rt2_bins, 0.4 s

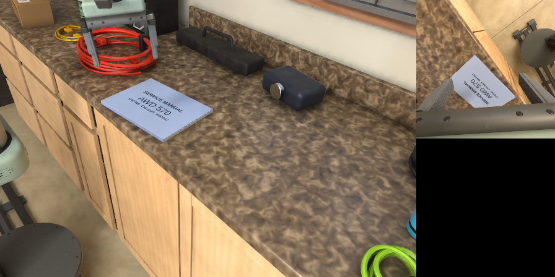R 326 -394 250, 10 -3 -99, -85 52 -10, 110. Camera 0 -986 552, 55 56 -62, 74 -67 4

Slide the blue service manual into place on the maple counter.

0 142 138 120 90 123 214 0
